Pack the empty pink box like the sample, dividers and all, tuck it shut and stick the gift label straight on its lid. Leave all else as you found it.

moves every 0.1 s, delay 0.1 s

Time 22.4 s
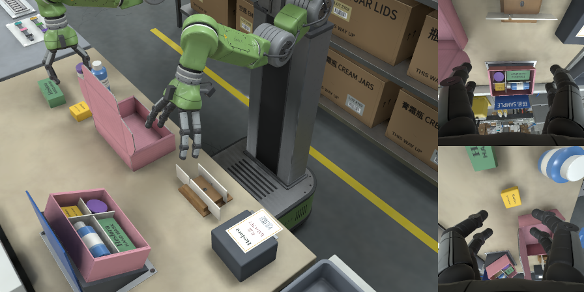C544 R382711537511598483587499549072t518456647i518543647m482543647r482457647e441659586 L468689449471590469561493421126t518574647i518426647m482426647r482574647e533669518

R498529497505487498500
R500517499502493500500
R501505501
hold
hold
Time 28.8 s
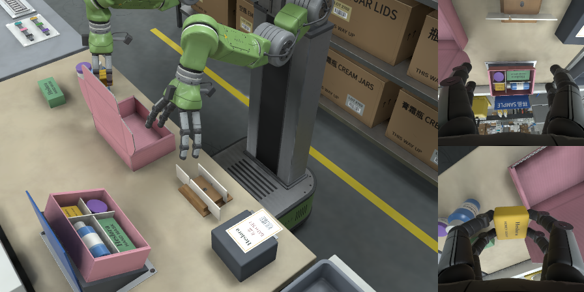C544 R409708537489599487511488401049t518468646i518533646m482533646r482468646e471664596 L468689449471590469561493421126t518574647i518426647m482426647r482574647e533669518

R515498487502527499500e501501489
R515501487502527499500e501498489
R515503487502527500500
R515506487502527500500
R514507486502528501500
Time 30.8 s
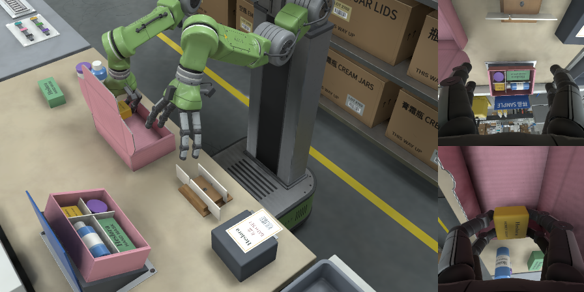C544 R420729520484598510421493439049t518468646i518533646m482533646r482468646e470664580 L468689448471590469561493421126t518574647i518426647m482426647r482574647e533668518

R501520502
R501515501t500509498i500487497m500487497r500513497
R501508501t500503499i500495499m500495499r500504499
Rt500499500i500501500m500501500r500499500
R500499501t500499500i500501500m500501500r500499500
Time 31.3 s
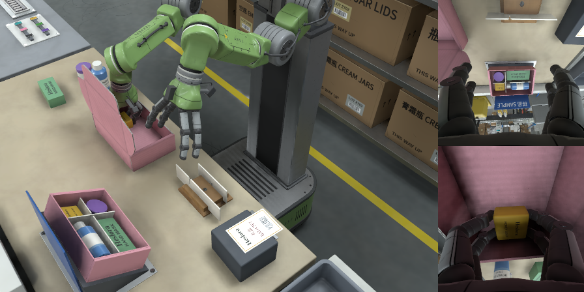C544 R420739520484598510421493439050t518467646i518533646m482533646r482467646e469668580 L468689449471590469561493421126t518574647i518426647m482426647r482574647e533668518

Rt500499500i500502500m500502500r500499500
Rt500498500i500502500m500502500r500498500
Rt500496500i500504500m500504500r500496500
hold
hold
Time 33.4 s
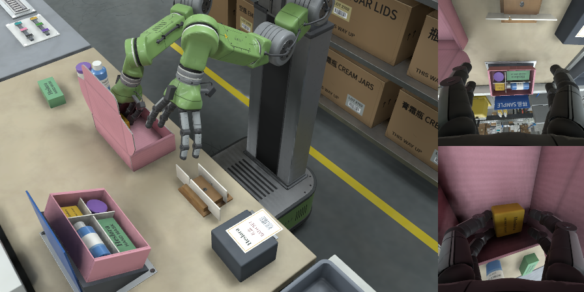C544 R418735517461591490430463439061t518461647i518538647m482538647r482462646e477674591 L468689449471590469561493421126t518574647i518426647m482426647r482574647e533668518

R498495498488496516500
R499496498489496516500
R499497498489497515500
R499498499490497512500
R499498500492498509500
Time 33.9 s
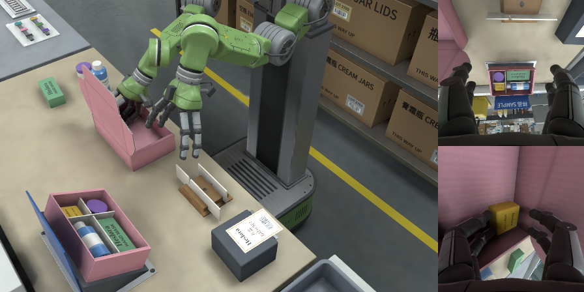C544 R416733515439573469448434446061t518461647i518538647m482538647r482462646e485680604 L468689449471590469561493421126t518574647i518426647m482426647r482574647e533668518

R500499500496499505500
hold
hold
R500499501
R501497502
R503488504
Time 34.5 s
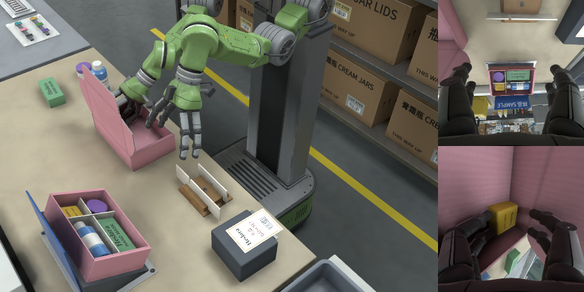C544 R415732515435568465453428448061t518461647i518538647m482538647r482462646e487682607 L468689449471590469561493421126t518574647i518426647m482426647r482574647e533668518

R506478506t500499500i500502500m500502500r500498500
R508471507
R509468510501499500500
R505465520507495500500t500499500
R498465530512491499500
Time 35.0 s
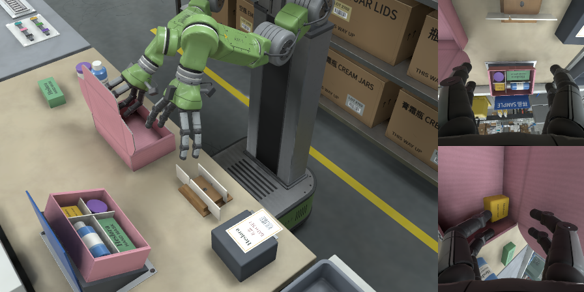C544 R419718519436568465454429446063t518461647i518540646m482540646r482460646e489678613 L468689449471590469561493421126t518574647i518426647m482426647r482574647e533668518

R488469536517486498500
R477473539520483498500
R467478537520481497500
R461483534519480497500
R458487532518480497500
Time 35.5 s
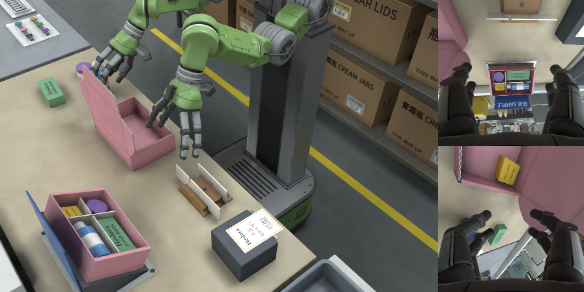C544 R408704538449581471473453416064t518460647i518540646m482540646r482460646e488671612 L468689449471590469561493421126t518574647i518426647m482426647r482574647e533668518

R458490533517479496500
R461493536516478496500
R465497539515478496500
R471501543514477496500
R477504546514476496500
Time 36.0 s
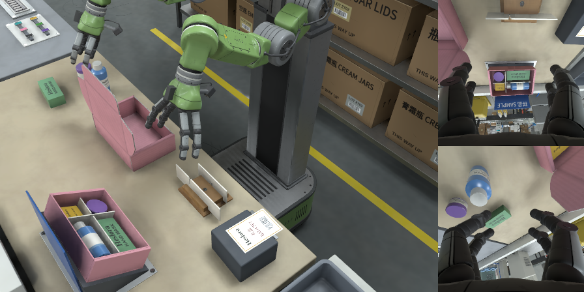C544 R389701555464591478505479402064t518460647i518540646m482540646r482460646e475667606 L468689449471590469561493421126t518574647i518426647m482426647r482574647e533668518

R483509548513476496500
R486512549511476495500e480502505 Le499499499
R490518548510477494500
R493523544509479495500
R495526531506485497500
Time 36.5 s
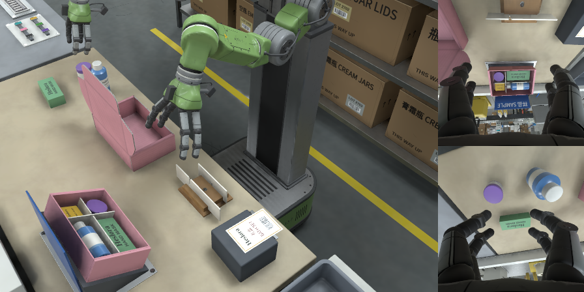C544 R380707580481597486547496412064t518460647i518540646m482540646r482460646e464666608 L468689449471590469561493421126t518574647i518426647m482426647r482574647e533668518

R497526518504491498500
R500516508
R501505502
hold
hold
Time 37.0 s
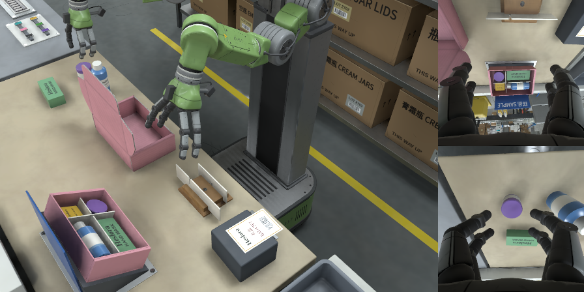C544 R378718590487599490560500420064t518460647i518540646m482540646r482460646e462669610 L468689449471590469561493421126t518574647i518426647m482426647r482574647e533668518

hold
hold
R501499500
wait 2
R501511499500499500500e499499500 Le498504498
R500524498
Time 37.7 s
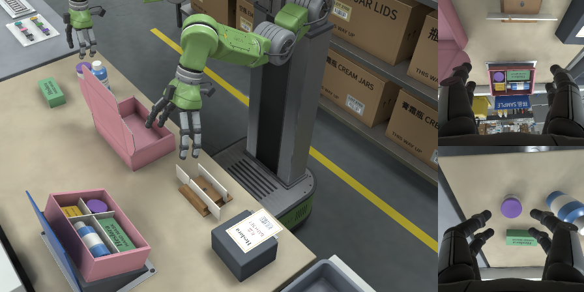C544 R378720590487599490560500420064t518460647i518540646m482540646r482460646e462669610 L468689449471590469561493421126t518574647i518426647m482426647r482574647e533669518

R499531498500499501500
R498531498
R499528499
R499523499
R500513499
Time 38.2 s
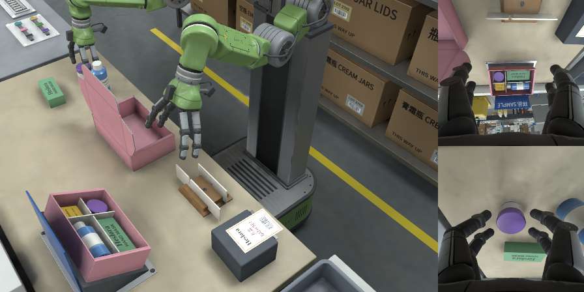C544 R377734589486599490561500421064t518460647i518540646m482540646r482460646e462674609 L468689449471590469561493421126t518574647i518426647m482426647r482574647e533669518

hold
R501499500
Rt500503500i500497500m500497500r500503500
Rt500505500i500495500m500495500r500505500
Rt500505500
Rt500505500i500495500m500495500r500505500
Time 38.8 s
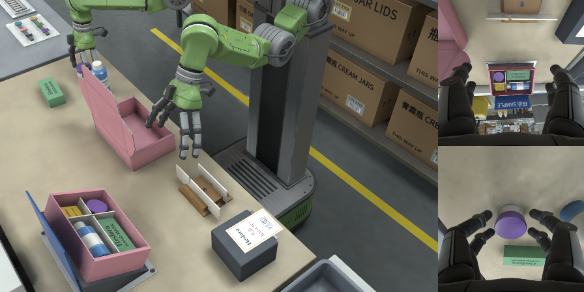C544 R377736588486598490561500421058t518463647i518537647m482537647r482463646e462675609 L468689449471590469561493421126t518574647i518426647m482426647r482574647e533669518

Rt500505500i500495500m500495500r500505500
Rt500505500i500495500m500495500r500505500
Rt500505500i500495500m500495500r500505500
Rt500505500i500495500m500495500r500505500
Rt500505500i500495500m500495500r500505500
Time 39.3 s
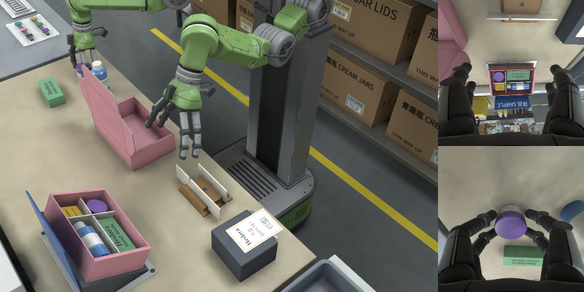C544 R377736588486598490561500421045t518470647i518531647m482531647r482469646e462675609 L468689449471590469561493421126t518574647i518426647m482426647r482574647e533669518

Rt500505500i500495500m500495500r500505500
Rt500499500i500499500m500500499r500500501
Rt500504498i500494498m500493498r500506498
Rt500509497i500487496m500486496r500513496
Rt500513496i500483495m500482495r500518494
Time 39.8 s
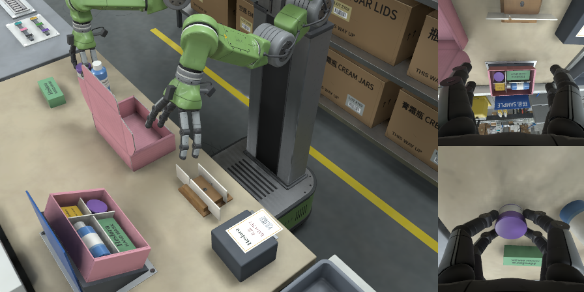C544 R377737588486598490561500421037t518474646i518527646m482528646r482473646e462675609 L468689449471590469561493421126t518574647i518426647m482426647r482574647e533669518

hold
Rr500516496
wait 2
R501488500
R501476498499500500500
R501469489497500502500
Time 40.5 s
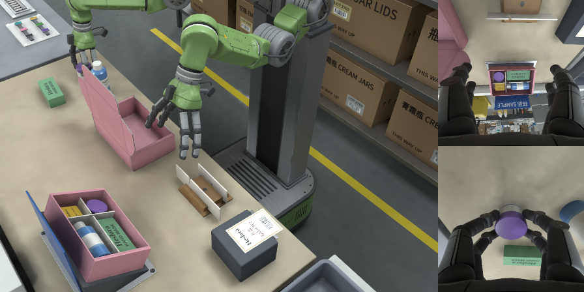C544 R377733588486598489561500421035t519475646i518526646m482527646r482474646e462673609 L468689449471590469561493421126t518574647i518426647m482426647r482574647e533669518

R502466479494500505500
R501462471492500506500
R500461467492500506500
R500462464492500505500
R501465462494500504500
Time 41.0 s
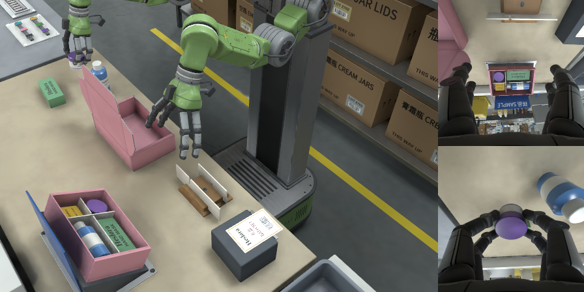C544 R377716576478595480561497421035t519475646i518526646m482527646r482474646e464670608 L468689449471590469561493421126t518574647i518426647m482426647r482574647e533669518

R509474460
R519483459
R530491460501499498500
R537496463502500498500
R541502466503500497500
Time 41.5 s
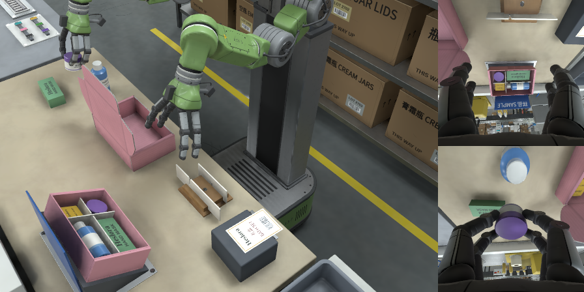C544 R386704552476594476561496421035t519475646i518526646m482527646r482474646e468666602 L468689449471590469561493421126t518574647i518426647m482426647r482574647e533669518

R542504468504499497500
R543505469504499497500
R543506470503500496500
R543507470503500496500
R543508471503500497500
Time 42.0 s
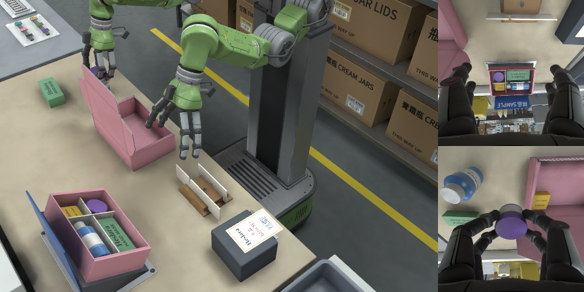C544 R406707536480596482561498421035t519475646i518526646m482527646r482474646e473665599 L468689449471590469561493421126t518574647i518426647m482426647r482574647e533669518

R543509472503500497500
R541511472503500497500
R533514476503500497500
R523515482502499497500
R511509491
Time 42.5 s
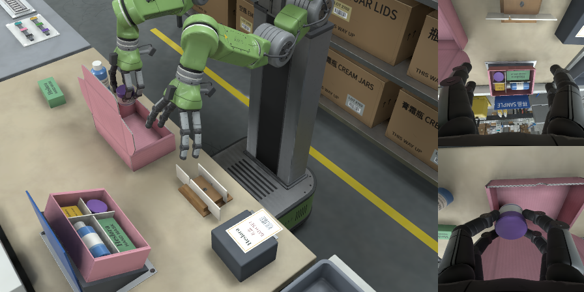C544 R428713521484598489561501420035t519475646i518526646m482527646r482474646e477664593 L468689449471590469561493421126t518574647i518426647m482426647r482574647e533669518

hold
hold
R501499502
R501501501
R501509502
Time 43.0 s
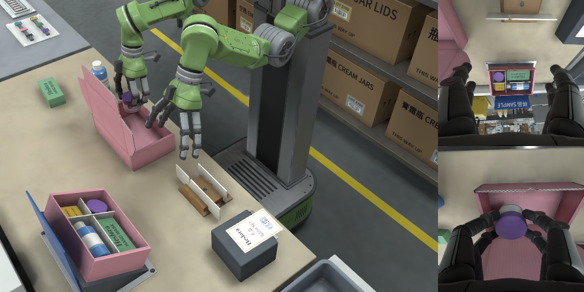C544 R431715519486598489561500421035t519475646i518526646m482527646r482474646e477665592 L468689449471590469561493421126t518574647i518426647m482426647r482574647e533669518

R502519503
R503525503
R503527503499501500500
R502526503
R502524502
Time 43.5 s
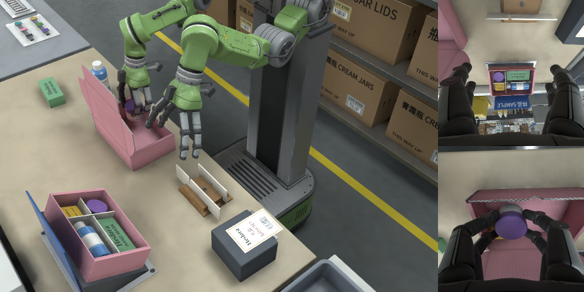C544 R432726520486599490561500421035t519475646i518526646m482527646r482474646e478669593 L468689449471590469561493421126t518574647i518426647m482426647r482574647e533669518

R501520501
R501515500t500508498i500488497m500488497r500512496
R500507501t500503499i500496499m500496499r500504499
Rt500499500i500501500m500501500r500499500
R501499501t500499500i500501500m500501500r500499500
